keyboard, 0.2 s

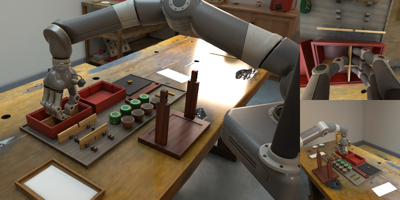R -296 511 847, -6 99 -9, -56 -11 -82, 11, tips 0 -18 176, 30 16 178, 0 16 178, -30 16 178. Base. Camera 567, 2 47 88, 100 -4 0

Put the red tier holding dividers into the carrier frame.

> r7
